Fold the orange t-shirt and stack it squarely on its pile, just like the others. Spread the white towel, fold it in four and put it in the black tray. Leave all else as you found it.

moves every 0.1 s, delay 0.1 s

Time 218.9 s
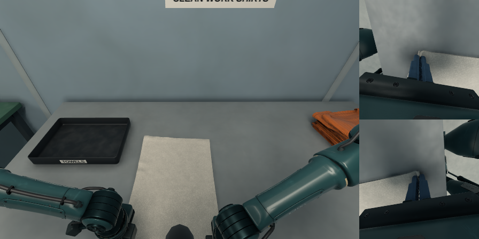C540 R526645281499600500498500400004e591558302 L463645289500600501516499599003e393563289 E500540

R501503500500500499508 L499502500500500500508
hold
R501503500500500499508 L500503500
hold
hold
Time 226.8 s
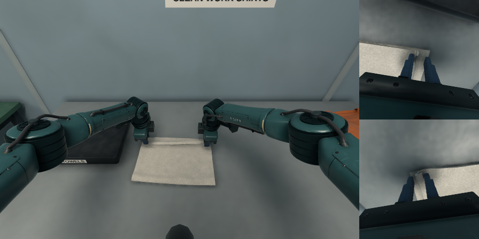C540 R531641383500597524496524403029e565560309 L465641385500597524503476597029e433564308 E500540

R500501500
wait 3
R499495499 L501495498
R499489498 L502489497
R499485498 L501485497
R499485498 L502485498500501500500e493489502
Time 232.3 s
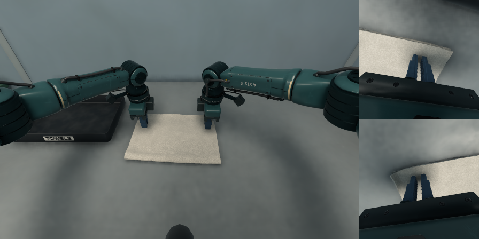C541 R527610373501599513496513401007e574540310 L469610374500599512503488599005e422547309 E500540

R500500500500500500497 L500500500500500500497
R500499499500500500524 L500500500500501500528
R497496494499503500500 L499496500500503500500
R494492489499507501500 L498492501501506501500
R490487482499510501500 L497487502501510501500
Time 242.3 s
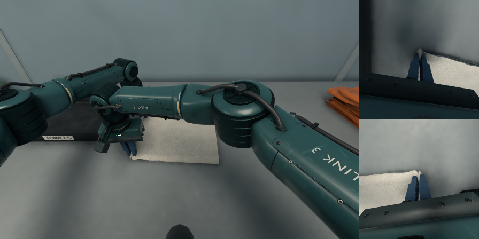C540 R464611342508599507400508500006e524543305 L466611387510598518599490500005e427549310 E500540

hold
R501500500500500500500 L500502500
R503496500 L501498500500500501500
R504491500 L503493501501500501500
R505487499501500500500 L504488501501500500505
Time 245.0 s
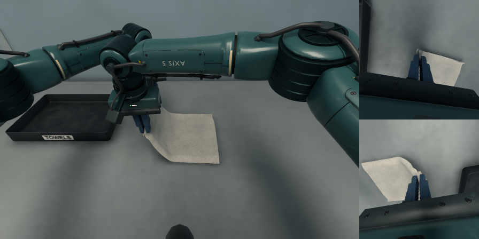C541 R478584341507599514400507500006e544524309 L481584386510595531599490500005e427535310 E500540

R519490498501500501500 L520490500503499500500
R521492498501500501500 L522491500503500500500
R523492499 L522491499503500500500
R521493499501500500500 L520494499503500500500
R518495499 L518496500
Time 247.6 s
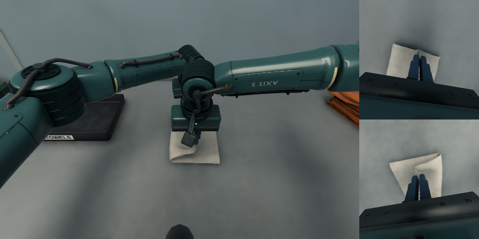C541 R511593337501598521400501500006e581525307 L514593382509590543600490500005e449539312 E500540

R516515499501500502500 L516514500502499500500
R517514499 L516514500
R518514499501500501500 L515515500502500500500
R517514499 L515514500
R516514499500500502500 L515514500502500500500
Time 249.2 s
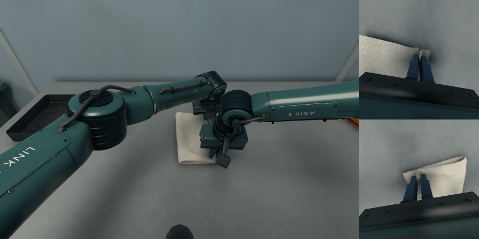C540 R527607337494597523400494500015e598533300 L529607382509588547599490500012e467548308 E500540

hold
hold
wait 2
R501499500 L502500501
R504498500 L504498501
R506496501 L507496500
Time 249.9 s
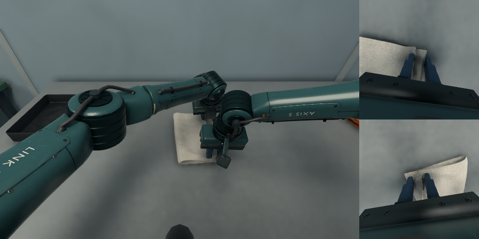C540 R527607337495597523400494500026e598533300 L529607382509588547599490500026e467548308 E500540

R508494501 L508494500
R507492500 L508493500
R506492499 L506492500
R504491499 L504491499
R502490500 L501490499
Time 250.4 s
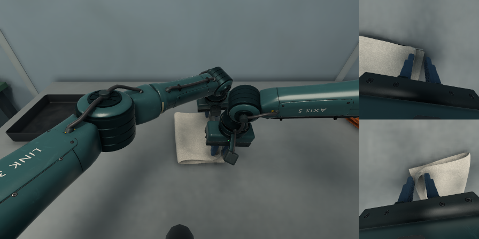C541 R531604337494597523400494500026e601532298 L532604382509588547599490500026e471547307 E500540

R500489499 L500489499
R500489498 L500488499
R500490498 L500489498
R500491499 L500491498
R500493499 L500493499
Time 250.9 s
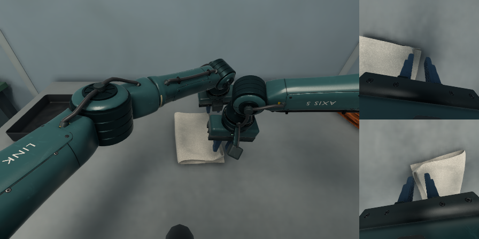C540 R531598336494597523400494500026e602529297 L533599381509588547599490500026e470544307 E500540

R500495499e500495499 L500495499
R500497499e498495500
hold
L500500500
hold
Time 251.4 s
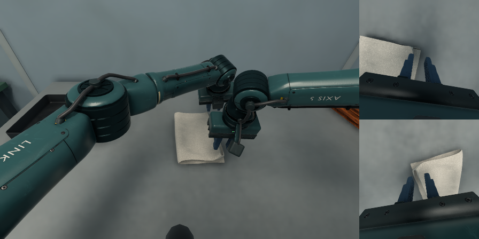C541 R531596335494597523400494500026e602527296 L533596381509588547599490500026e469543308 E500540

R499500500500500500512 L499500500500500500512
R493499501499500499500 L494498501499500500500
R486497502498500497500 L486497502498500499500
R478496502498500496500 L478496503496501498500
R473496502497500495500 L472496503495501498500
R469498502496500494500 L469497503494501497500e469495507
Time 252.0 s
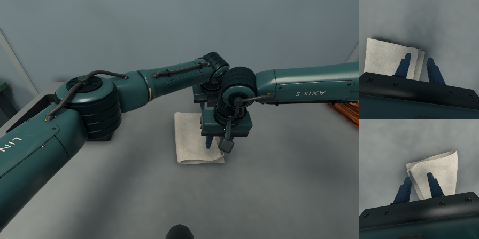C541 R526595336498598521400498500038e596526300 L527595381510589544599488500038e463542309 E500540

R467499503496500493500 L467499502494501497500
R467502502496500493500 L466501502494501498500
R468505502496500493500 L468504501494501498500
R472508501496500493500 L472508500494501498500
R477510501497500494500 L476510500495501499500
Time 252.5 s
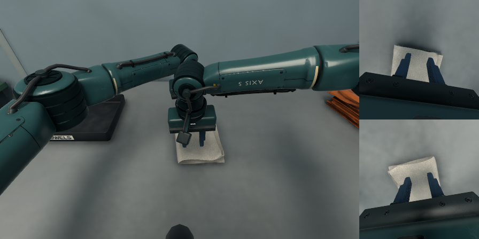C540 R509595337510599513400510500038e574526309 L510595383515593534599484500038e447542312 E500540

R483510501497500496500 L482510500496501500500
R488508500498500497500 L488508500497500500500
R494504500 L493504500
hold
R500500501
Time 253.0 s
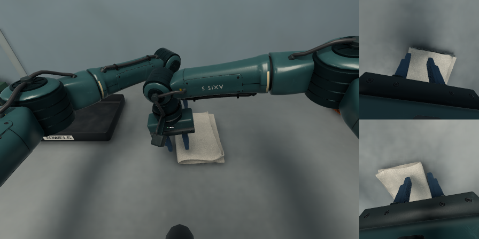C541 R501599338517598508402518500038e561529311 L502599383516595528599483500038e441544312 E500540

hold
R500502500 L500502500
R502509499499499500500 L499509499499500499500
R505517498498498499500 L498517498
R507521498498497498500 L498522498498499498500
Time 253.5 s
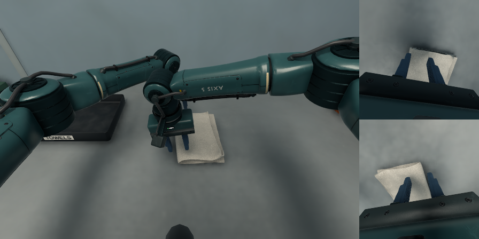C540 R501601338517598508402517499038e561530311 L501601383517595528598483500038e441545312 E500540

R506520498499497499500 L498520498
R504512499 L498513498
hold
R500500500
hold
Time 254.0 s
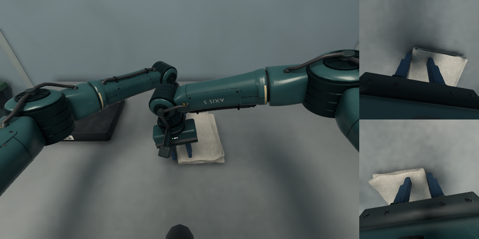C540 R503608337519598507402519495038e562534311 L501608382518595526598481501038e440550311 E500540

hold
R500501500 L500502500
R500503500 L500503500
R500504500 L500504500
R500504500 L500504500
R500504500 L500505500
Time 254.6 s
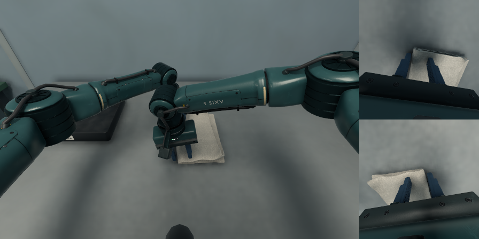C540 R503609337519598507402519495038e561534312 L500609382518595526598481501038e440550311 E500540

R500504500 L500504500
L500504500
R500503499
L500503500499500500500
R500504500 L500504500
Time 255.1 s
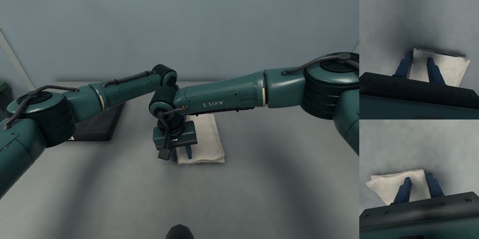C540 R503610337519598508402519495038e561535312 L501610382519595526598480501038e440551312 E500540

R500504500499500500500
L500504500
hold
hold
R500503500500500500497 L500504500500500501497
R501503500500500500496 L500504500500500501496
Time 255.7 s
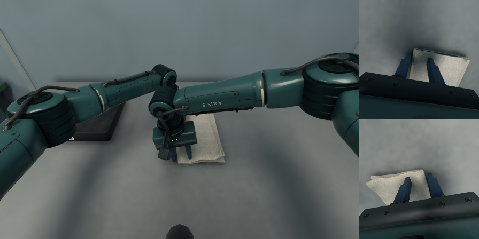C540 R503610337519598507402520495038e561535312 L501610382519595526598480501038e440551312 E500540

L500504500
R501504499499500501497 L500504500499500501497
hold
R501504499499499501497 L500505500500500501497
R502504500
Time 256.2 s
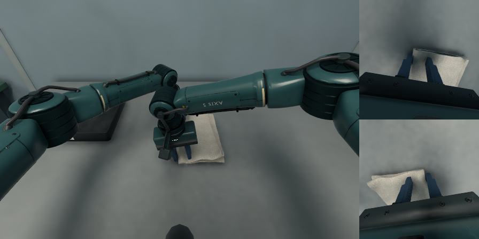C540 R504610337519598507402520496032e561535312 L501610382519595526598480501031e441551312 E500540

L500505500499500501497
R502504500500500500497 L501505500
L501505500499500501497
R502505500
L500505500500500501497
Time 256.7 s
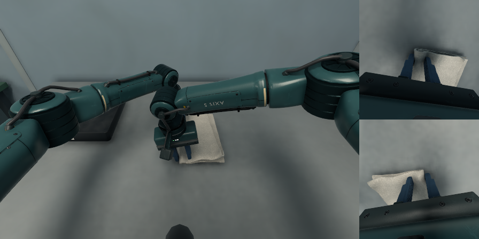C540 R504610337519598508402520495028e562534312 L502610382519595526598480501024e442551312 E500540

R503504500 L501505500
L501505500499500501497
R503504500
R503505500 L501506500499500500497
L501505500
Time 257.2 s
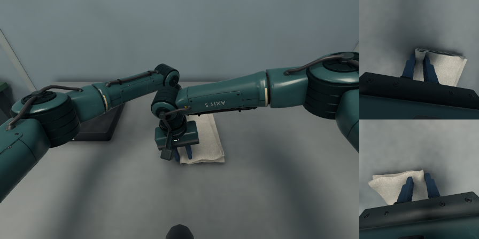C540 R505610337519598508402520495028e562534312 L502610382519595526598480501020e442551312 E500540

R502504500 L501505500500500501497
R503504500
L501505500
R503505500499500500497 L501505500499500500500
R502505500499500500496
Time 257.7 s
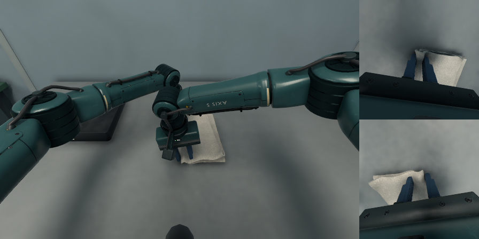C540 R505610337519598508402520495028e563534312 L503610382519595527598480501016e442551312 E500540

hold
R501505500500500501497 L501505500
hold
R500504500499500500497
hold
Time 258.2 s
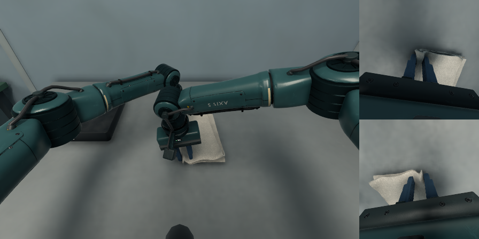C540 R506610337519598508402519495023e563534312 L503610382519595526598480501016e442551312 E500540

R500505499
hold
hold
R500505500500500501495 L501505500499500500495
R501504500
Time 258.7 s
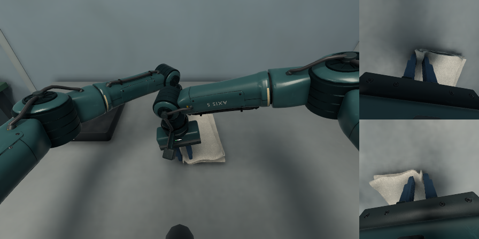C540 R506610337520598507402520495018e563534312 L503610382519595526598480501016e442551312 E500540

R501504500499500501495 L502504500
R501504500 L502504500500500501496
R502504499499500500495 L503504500500500501496
R501503499 L502504500500500500504
R501504500500500501495
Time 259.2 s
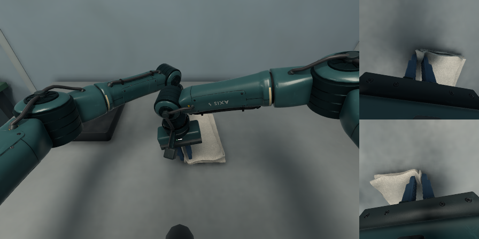C540 R506610337519598507402520495014e564534312 L504610382518595526598481501012e443551312 E500540

L501504500499500500504
R501503499499500500500 L501503500
hold
R500504500499500500496
L501504500
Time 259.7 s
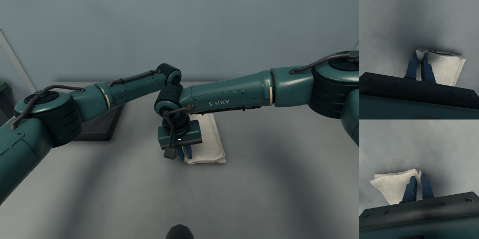C540 R507609337519598507402520495013e564534312 L504610382518595526598481502011e443551312 E500540

hold
hold
R502500499500500500500 L502500501
R503495499 L504495501
R505490500500499500504 L506489501500499499500
R506486500501499499504 L507484501501498499500
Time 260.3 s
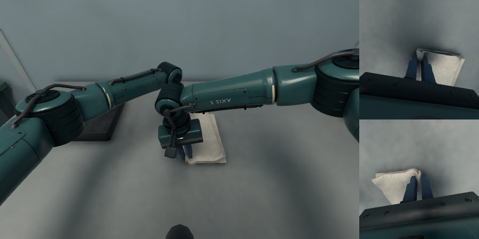C540 R507608337519598508402520495011e565533311 L505608382518595526598480502011e444550311 E500540

R506482500 L507481500501498499500
R506480500501500499504 L506479500
R506479501501499499500 L506478501501499499504
R506479501502499499500 L506479500501498499500
R505479501502499499500 L505479500501498498500
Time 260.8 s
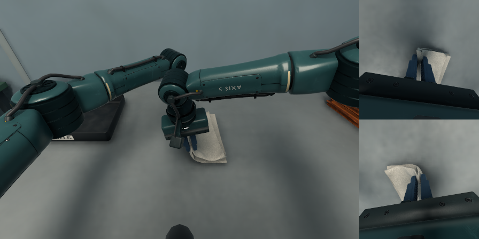C541 R510598337520597510402521494009e568528310 L508598382519594528598479504010e445546312 E500540

R505479500 L504479500500498498500
R505479500501499498500 L503479500
R505479500501499498500 L503478500501498499500
R504479500501498498500 L503478500501498498500e498487499
R504479501501498498500 L502478501501498498500e499487500
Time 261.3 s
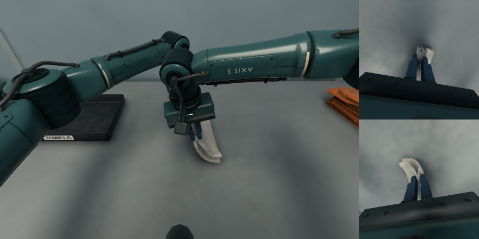C541 R513587337522597513403523493009e571521308 L510587382521593530597476507010e445541312 E500540

R504479500501498498500 L502479501501499498500e498488499
R504479500501498498500 L502479500501499498500
R504481500501499498500 L501481500500498498500
R503483501501499498500 L501483500
R502488500 L500488500500499499500
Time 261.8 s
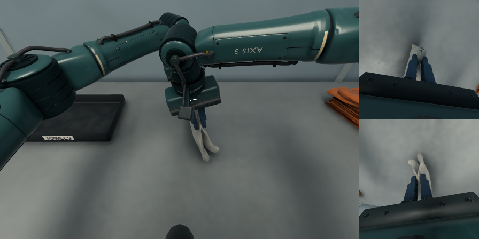C540 R515576337525596515404526491009e572516306 L511576382523592531596473510010e445535312 E500540

R501492500501499499500 L500492500
R500496500 L500496500
R500498500
hold
hold
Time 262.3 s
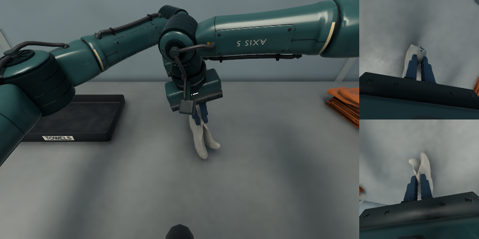C541 R515573337526595517404527490009e572513306 L511573382523592531596473510010e445533312 E500540

hold
hold
hold
hold
hold
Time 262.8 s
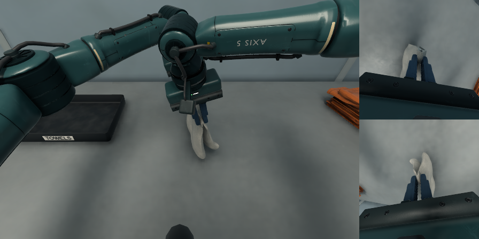C541 R515573337526595517404527490009e572513306 L511573382523592531596473510010e445533312 E500540

hold
hold
R500500500500499500500 L499499500
R500499501500497499500 L497498500500498499500
R501497502501495499500 L493497500500495498500
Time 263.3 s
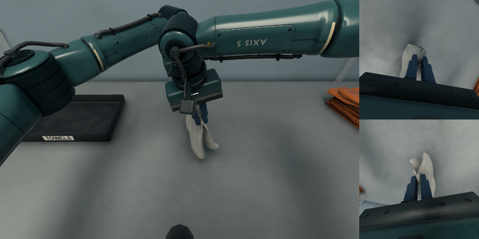C541 R515573337525595517404527489009e572513305 L510573382523592531596472510010e445533312 E500540

R501496503502492499500 L489496500500492497500
R501495503503490498500 L486495499500491497500
R501494504503488498500 L484494499500490497500
R501493505503487498500 L482494498499489496500
R501493505503486498500 L482494498499488496500
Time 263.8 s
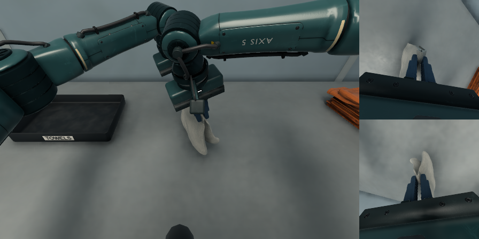C541 R516571339525594525408531475009e573512305 L504571382523591535591467525010e438533312 E500540

R501494506503486498500 L483495498499488496500
R500495506503486498500 L483495498499488497500
R500495507503487498500 L483495498499488497500
R500495507503487498500 L483495498500488496500
R501496507503487498500 L484495498500488496500e484497496
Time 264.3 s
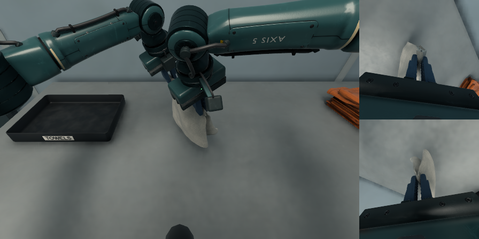C541 R516568342521591536418536455009e576511303 L495568380521590539581462544010e428533310 E500540

R500496508504487498500 L484496497499488496500e484495495
R500496508504487497500 L485496497499488496500
R500497508503486497504 L485497497499488496500
R500498509503486498500 L485497497499488497500
R500498509503486499500 L485498497500488497500
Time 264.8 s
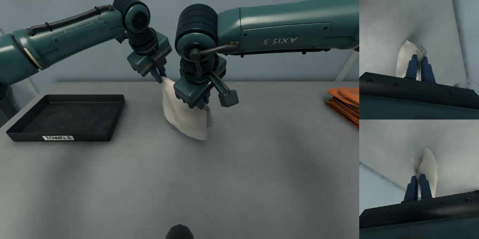C541 R516566346515588545433543439008e580510302 L486566379519589542567457561011e420531308 E500540

R499498509503487499500 L485498497502489497500
R498498509503487498500e506499497 L484499497502489496500
R497498510504487498500e506499497 L485499496502488496500
R497498511504486499500e507501498 L486498496502488496500
R497498512503486499500 L486498496502488497500
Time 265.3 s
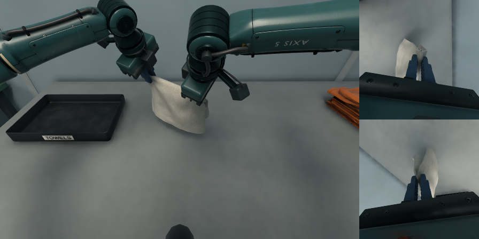C541 R515564352505584553450548428008e583511301 L478564377515586549549451572011e412531305 E500540

R495499512503486499500 L486499495502488497500
R494499513504487498500 L486499495503488496500
R494498513504487498500 L486498495503488496500
R493498514503486499500 L487498495502488496500
R493499515503486499500 L487499494502489497500
